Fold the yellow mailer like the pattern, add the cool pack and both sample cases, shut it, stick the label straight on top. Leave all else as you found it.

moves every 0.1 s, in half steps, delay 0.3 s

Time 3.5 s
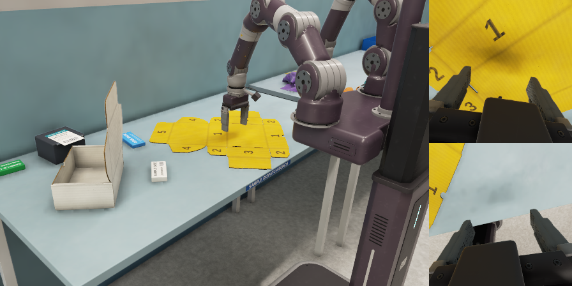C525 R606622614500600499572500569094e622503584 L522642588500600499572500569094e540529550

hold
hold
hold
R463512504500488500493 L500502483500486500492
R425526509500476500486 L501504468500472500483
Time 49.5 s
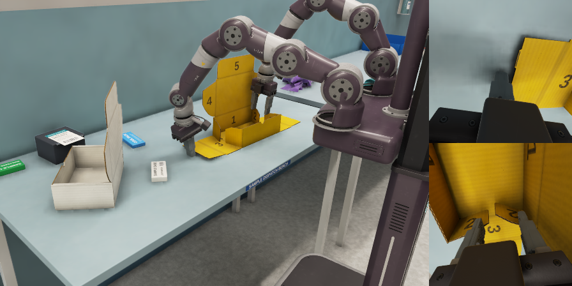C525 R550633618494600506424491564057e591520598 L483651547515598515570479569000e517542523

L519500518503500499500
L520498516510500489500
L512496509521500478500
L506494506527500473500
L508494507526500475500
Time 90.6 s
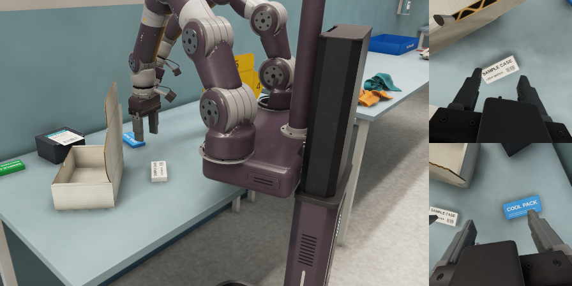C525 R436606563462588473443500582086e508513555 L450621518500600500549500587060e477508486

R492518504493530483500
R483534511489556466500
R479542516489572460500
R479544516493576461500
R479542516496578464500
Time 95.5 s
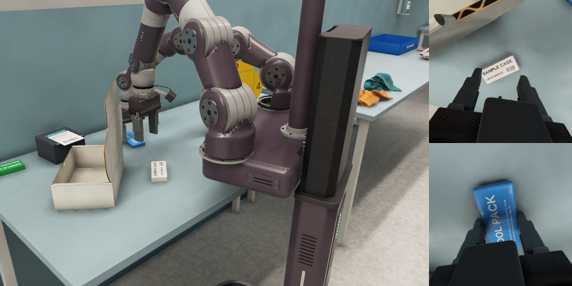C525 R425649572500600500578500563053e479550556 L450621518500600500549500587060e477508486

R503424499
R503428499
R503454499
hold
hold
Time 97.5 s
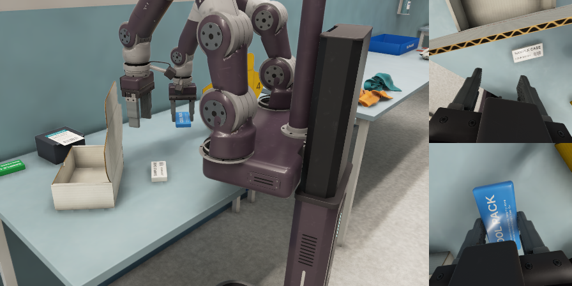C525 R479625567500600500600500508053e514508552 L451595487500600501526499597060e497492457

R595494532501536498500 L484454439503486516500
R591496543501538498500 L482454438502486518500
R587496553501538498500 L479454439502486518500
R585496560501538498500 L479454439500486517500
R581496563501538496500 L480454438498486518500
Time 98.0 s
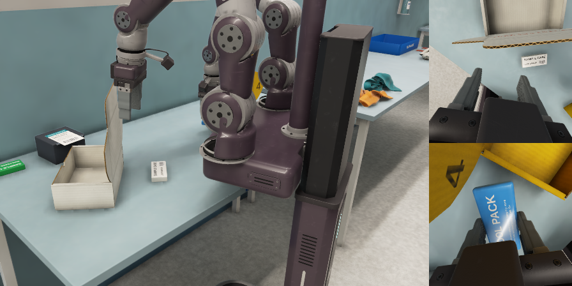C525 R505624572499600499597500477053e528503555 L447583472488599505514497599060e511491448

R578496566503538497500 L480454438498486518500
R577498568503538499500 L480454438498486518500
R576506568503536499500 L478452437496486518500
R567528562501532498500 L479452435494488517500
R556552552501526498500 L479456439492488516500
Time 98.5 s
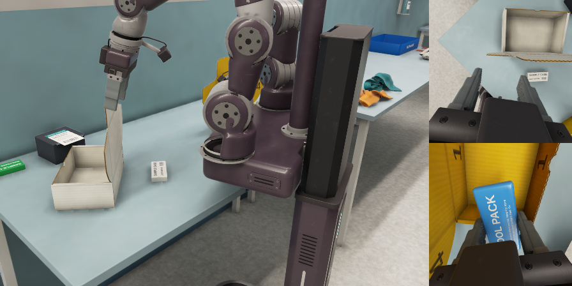C525 R524624586499600499585500448053e537503561 L442573458473596504503496600060e521491447

R533564531501516498500 L486472461494492511500
R513566511 L493488483
R501566503
R498562499503500499500
R499550497
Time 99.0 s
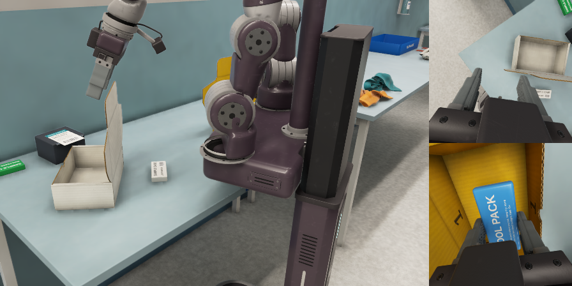C525 R539633600499600499569500428053e543511576 L438562444460592498493499600060e527492451

R500532500
R500516500
R500508500
hold
R501500498500500500513
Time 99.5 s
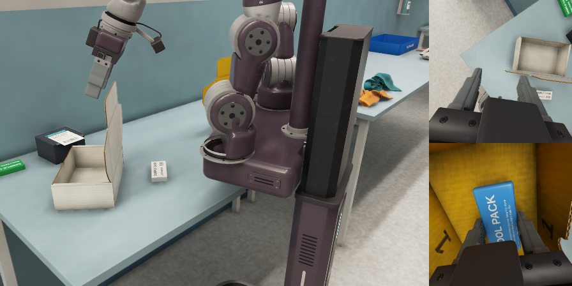C525 R539648600500600500569500428053e541523587 L437562443460592497493500600060e527492451

hold
hold
hold
hold
hold
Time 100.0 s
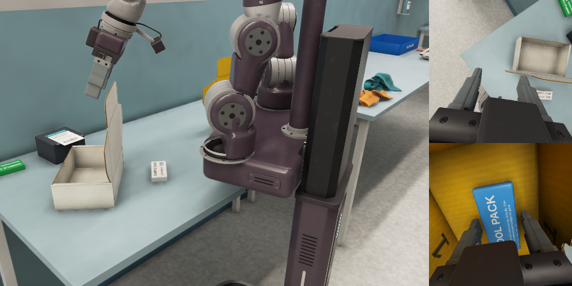C525 R539649600500600500569500428066e541524587 L437562443460592497493500600060e527492451

hold
hold
R498498499 L496502499
R496498499
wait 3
R500460500
R497422497500498500500
R483408483500494500500
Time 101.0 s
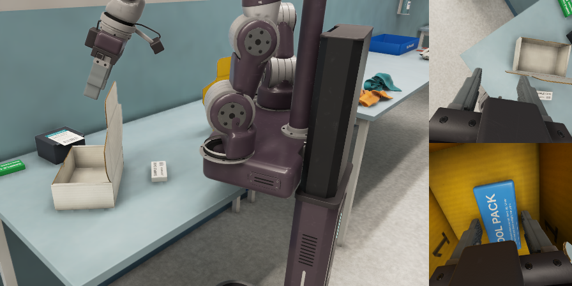C525 R538649600500600500569500428066e541523587 L437562443460592497493500600060e526492450

R463418466500490500500
R440440449500484500500
R423462436498480499500
R417480430497476501500
R416488427497476501503
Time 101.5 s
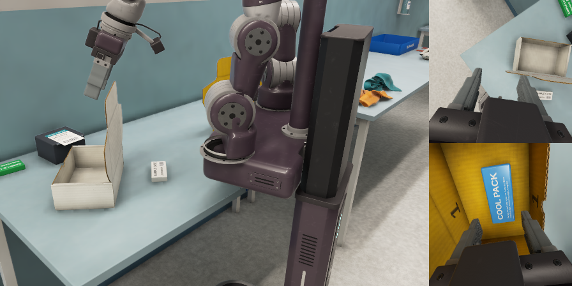C525 R533631596500600501573500431066e541510574 L437562443460592497493500600060e526492450

R416492425499476502500
R420494422499476502500
R421498418497476503500
R423500419497474503504
R425502418497474501500
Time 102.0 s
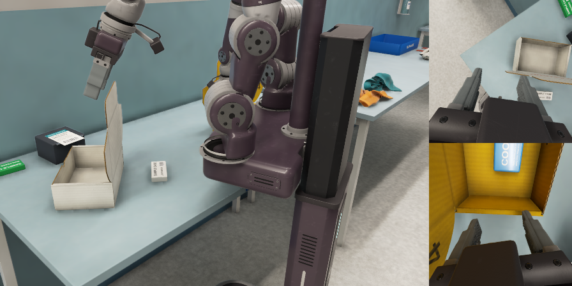C525 R512627578501600501586500448069e530505559 L437562443460592497493500600060e526492450

R426504416497474501500
R429504415497474503500
R431504414497474503504
R434502412497472501500
R434502412497472501500
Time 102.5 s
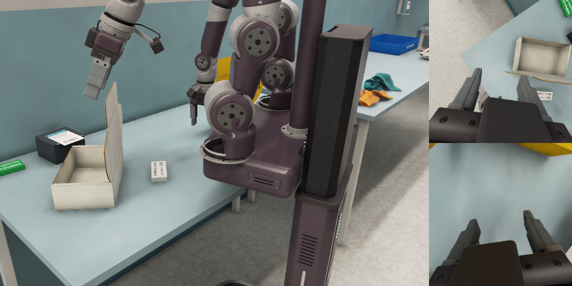C525 R491627554501600501596500472073e517506545 L437562443460592497493500600060e526492450

R434502412497472501500
R432502412497474501500
R432502412497474501500
R432504412497474501500
R433504414497474501500
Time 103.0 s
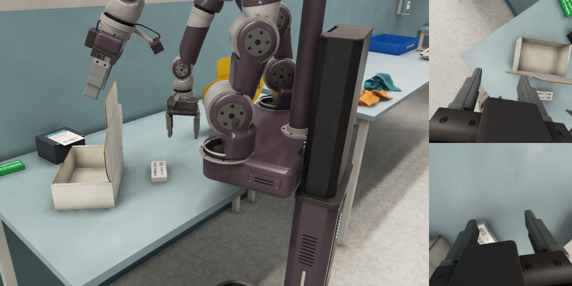C525 R474628532501600501600499496077e507510533 L437562443460592497493500600060e526492450

R437504420497476501500
R461502450
R487500483497494501500
R499498497
hold
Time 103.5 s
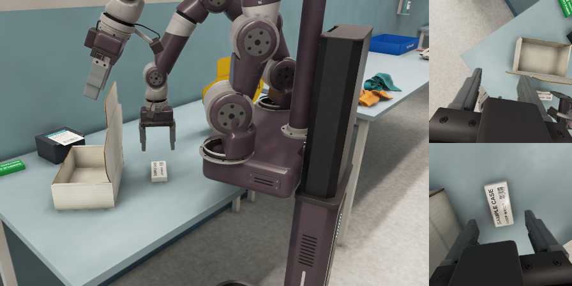C525 R459629513501600501599499516077e499516523 L436562443460592497493500600060e526492450

hold
hold
R502500501
R503500503
hold
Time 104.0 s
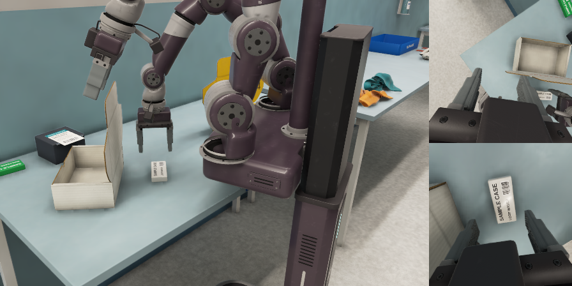C525 R458629512500600500599500517077e498517522 L437562443460592497493500600060e526492450

hold
hold
R506532502
R511566506
R511580506
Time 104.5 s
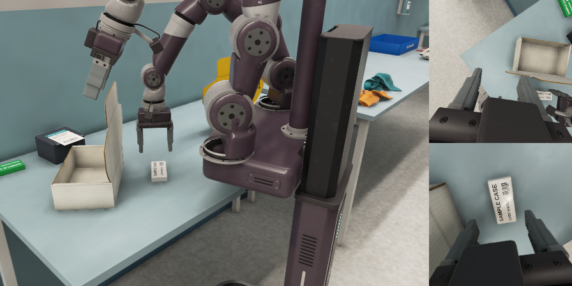C525 R458630512500600500599500517077e498517522 L437562443460592497493500600060e526492450

R507576505
R504558501
R502536501
R504516501
hold
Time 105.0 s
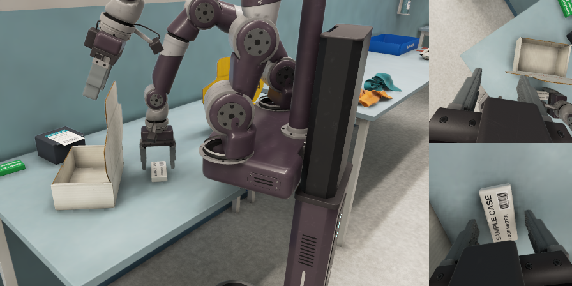C525 R460646513501600500599499517077e492527521 L436562443460592497493500600060e526492450

R502498501
hold
R502498501500500500495
hold
R502498501499500502495
hold
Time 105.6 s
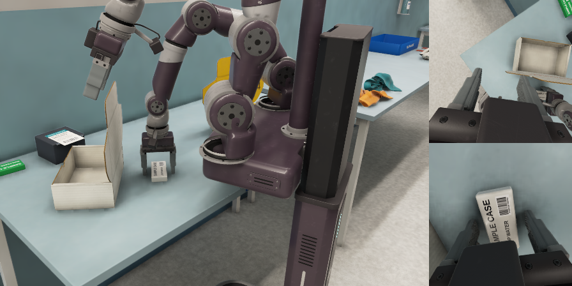C525 R460650513500600500599500517077e489530520 L437562443460592497493500600060e526492450

R502498501500500500495
hold
R502500501500500500495
R502500501
R502498501500500500495
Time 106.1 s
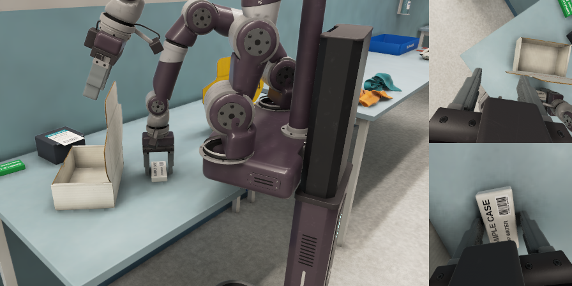C525 R460649513500600500599500517062e490530520 L437562443460592497493500600060e526492450

hold
R502498501500500500495
hold
R502500501500500500495
hold
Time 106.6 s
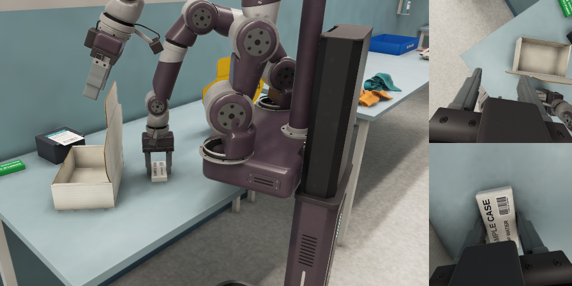C525 R460649513500600500599500517048e490530520 L437562443460592497493500600060e526492450

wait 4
R500484500
R500454500
R502430501
R504424501
R501424503
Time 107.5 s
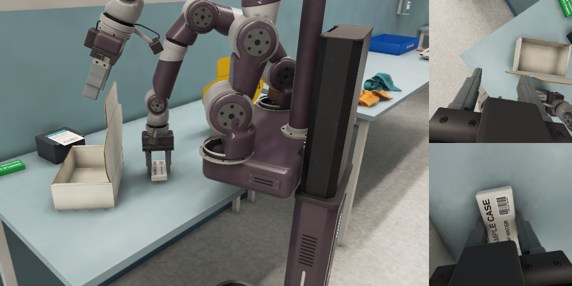C525 R459645513500600500599500517048e491527521 L436562443460592497493500600060e526492450

R499424502
R500442500
R502470501
R502492501
hold
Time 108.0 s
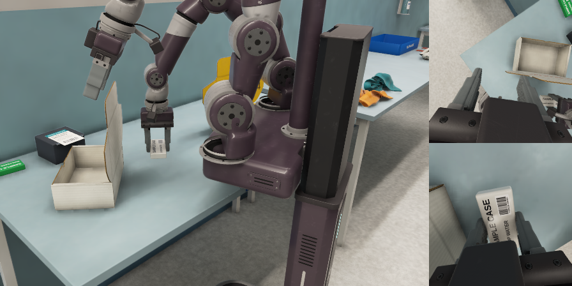C525 R460627513500600500599500517048e501515523 L437562443460592497493500600060e526492450

hold
R529498538500494500500
R558496574500488500500
R571496592500484500500
R571498592502482501500
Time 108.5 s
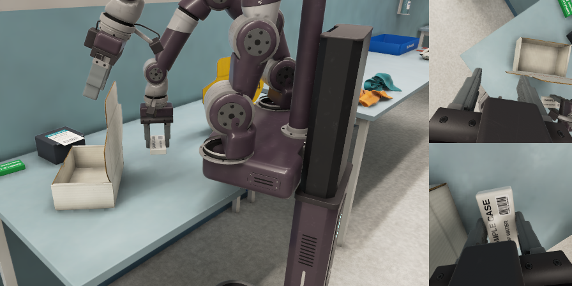C525 R460626514500600500598500518048e501514523 L436562443460592497493500600060e526492450

R571498592502482501500
R572498590503484499500
R571496592503484499500
R572498590503484499500
R574498590503484499500
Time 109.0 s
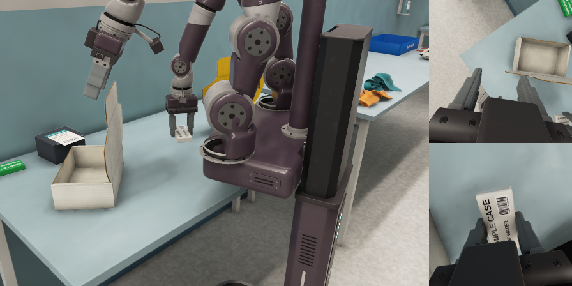C525 R480626539499600499594501533048e512507537 L437562443460592497493500600060e526492450

R576498589503484497500
R577498587503484497500
R577498587503484499500
R579498588503484499500
R581498587503486497500
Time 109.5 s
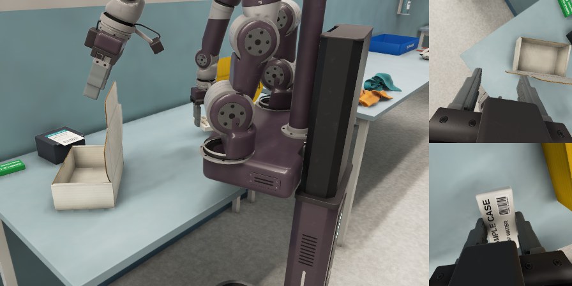C525 R496625560499600499589501545048e521505547 L437562443460592497493500600060e526492450

R582498585503486497500
R582496585503486497500
R583494583503486497500
R584492579503486497500
R587494578501486496500
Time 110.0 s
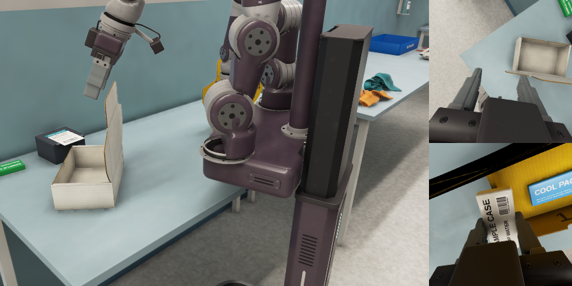C525 R518625585499600499582502558048e534504561 L437562443460592497493500600060e526492450

R585502577501486496500
R575524569503486497500
R563550557503488499500
R538572535
R514582514
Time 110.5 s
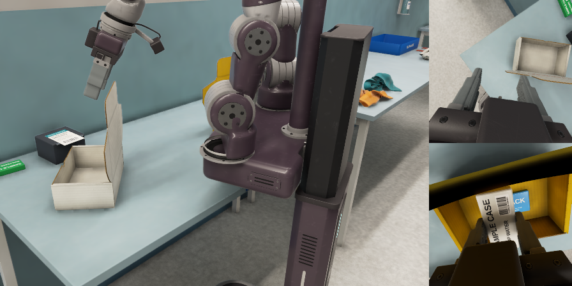C525 R539626605499600499574501568048e545508573 L437562443460592497493500600060e526492450

R502564501
R499538497
R499518497
R499508497
R500502500
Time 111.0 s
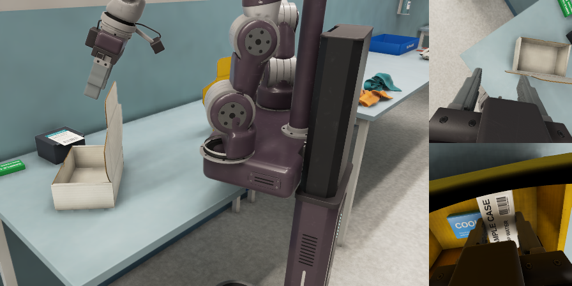C525 R544643609499600500572500570048e547520586 L437562443460592497493500600060e526492450

R500500500500500500514
hold
hold
hold
hold
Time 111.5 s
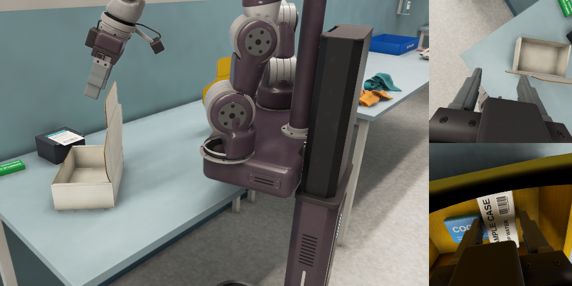C525 R544645609499600500572500570062e546521587 L437562443460592497493500600060e526492450

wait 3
R499498497
hold
R499498497
hold
hold
R501460498
R499420497
R495396496500498500500
R488390493498496499500
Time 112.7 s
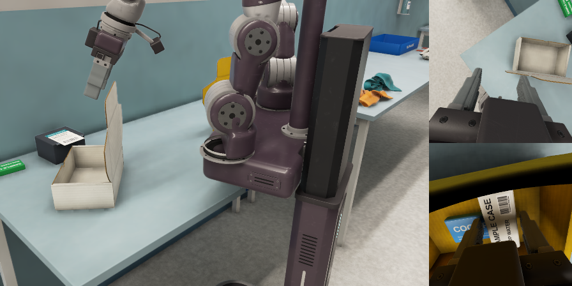C525 R544644609499600500572500570062e546521587 L437562443460592497493500600060e526492450

R474390489498492499500
R463392485498488499500
R457394484498486499500
R455394484499484502503
R453394488503482503500
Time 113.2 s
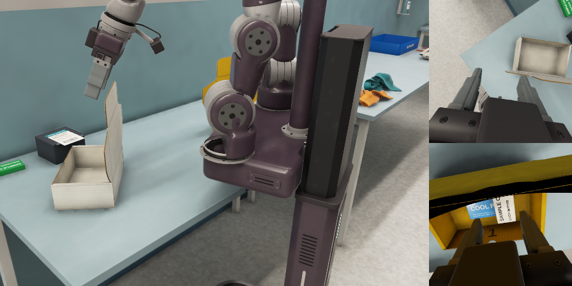C525 R541620608500600500570500572062e546505569 L437562443460592497493500600060e526492450

R450396491509482505505
R444398495519482507500e511470428 Le500502500
R438400501526480509500e516474427
R428410510528476512500e516486444
R420422520526472511504e508494471
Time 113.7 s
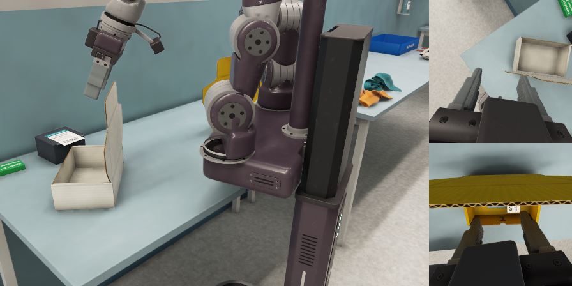C525 R528590604498600506557497582067e547493545 L437562443460592497493500600060e526492450

R412440532520470509500e494498504
R405454545517468506500e479502529
R403466552514468503500e469506544
R404472555514468503500e463508548
R403474557516468504500e458510551
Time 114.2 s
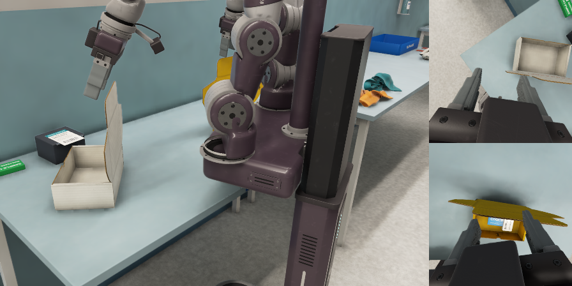C525 R510571608487596525540482590071e548491538 L437562443460592497493500600060e526492450

R402476558516468504500
R404480559518470502500
R412482555518472502500
R445488535512482502500
R478494513
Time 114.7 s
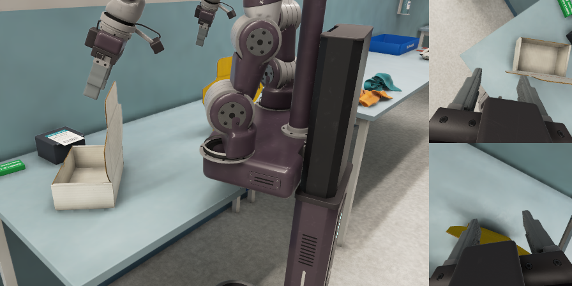C525 R483563624476592532510470595071e535495554 L437562443460592497493500600060e526492450

hold
hold
hold
hold
B501501503
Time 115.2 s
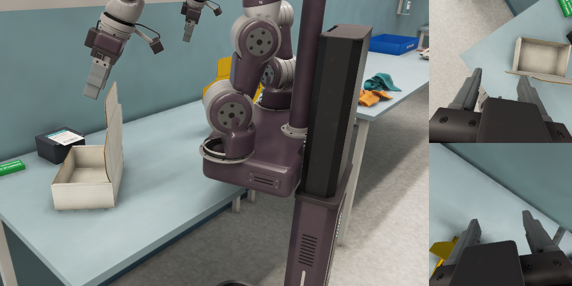C525 R473561630472589535501463593071e531497558 L437562443460592497493500600060e526492450

B503505511
B506510523
B509516535
B512521546
B514526556
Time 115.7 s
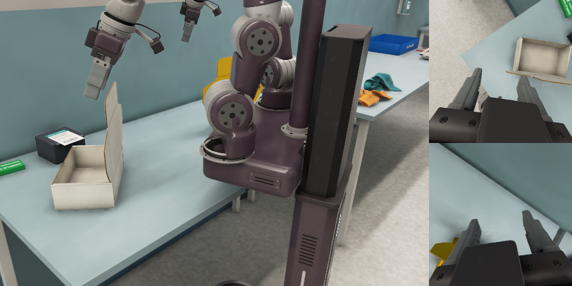C525 R469561629471589535499464593071e527497556 L437562440460592496491500600060e526492449

B516529565
B518532572
B519534576
B519536578
B519536579
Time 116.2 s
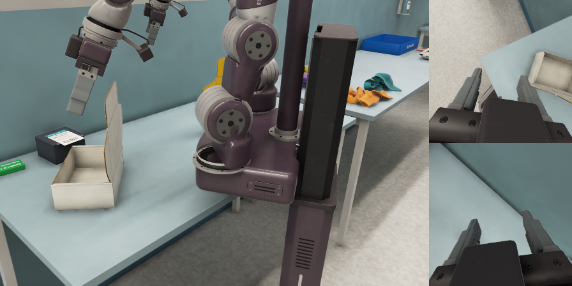C525 R435561606466589529483463592071e506497545 L435562415462592489474500597060e522492439

B518535577
B517533574
B516531568
B515527560
B513523551
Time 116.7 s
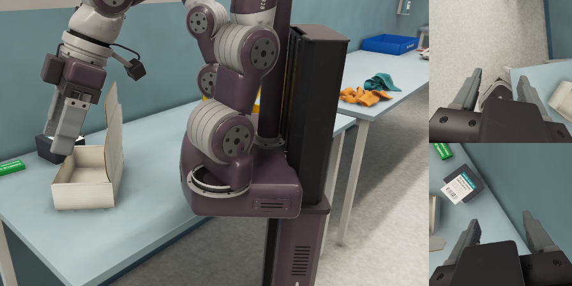C525 R388561556459589519458463583071e475497519 L443562373466592479448500585060e520492421

B511518542
B508513529
B504507517
L502496505
hold
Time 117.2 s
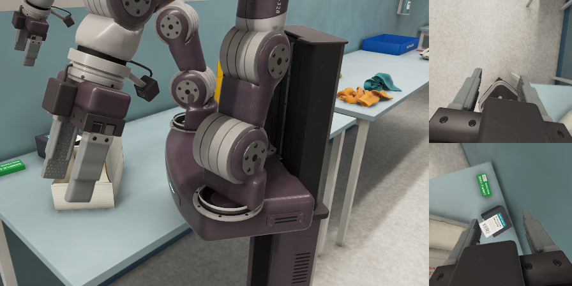C525 R364561509456589509441463571071e455497492 L458562343472592472430500572060e521492407

hold
hold
hold
hold
hold
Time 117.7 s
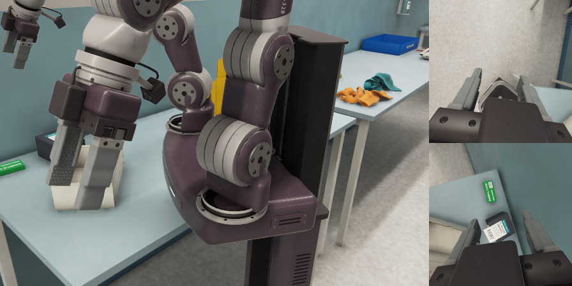C525 R363561507455589508439463570071e455497490 L460562342472592471429500570060e522492407

hold
R490542505496500494500
R478586507492500487500
R471608509488500485500
R471608509490500488500
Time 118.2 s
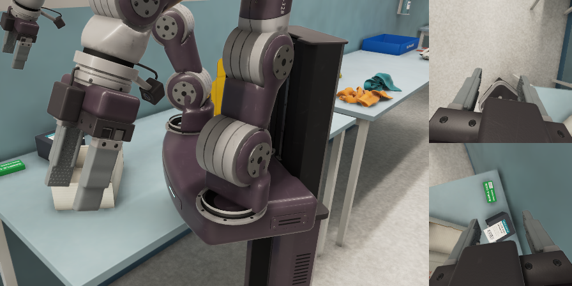C525 R362561506455589508439463570071e455497490 L459562342472592472429500570060e522492407

R475606510491500488500
R475604510491500490500
R474604508491500490500
R473604509491498490500
R473604509491498490500
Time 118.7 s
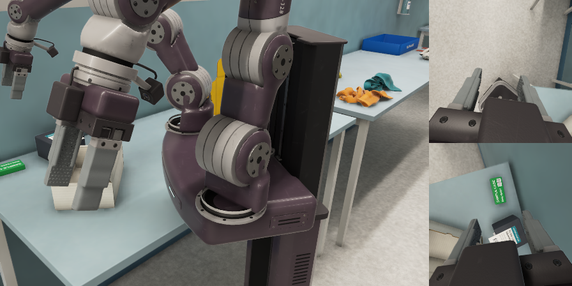C525 R355590509468595500435478573071e434511497 L459562342472592472429500570060e522492407

R473604509491500490500
R474602508493500491500
R476596508494500494500
R485560505
hold
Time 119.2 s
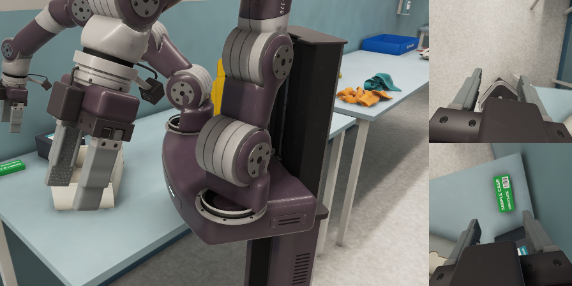C525 R348615511477597492433491574071e421527501 L459562342472592472429500570060e522492407

R503496499499500502500
hold
hold
R487520500
R475540498
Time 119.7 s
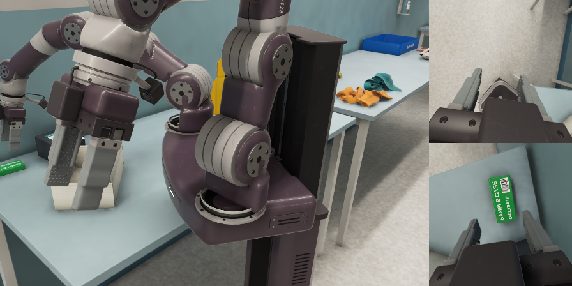C525 R345628512480597488433495574071e414539504 L459562342472592472429500570060e522492407

R476552496500498500500
R481552495
R489554496
R494554498
R499542497
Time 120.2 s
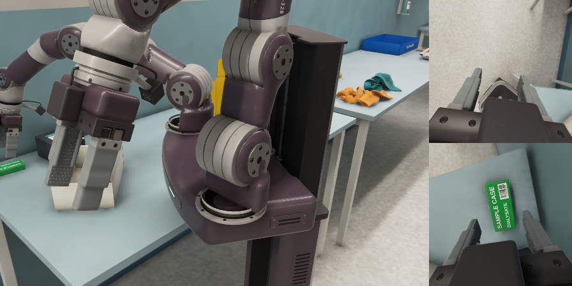C525 R340637511481597488432496573071e410551504 L459562342472592472429500570060e522492407

R503528499
R503512499
hold
hold
R502498501499500502495
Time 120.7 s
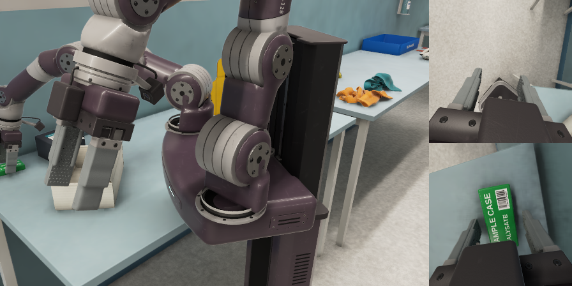C525 R339649511481597488432496573071e409559504 L459562342472592472429500570060e522492407

hold
hold
R503496499502500501495
hold
R503498499500500500495
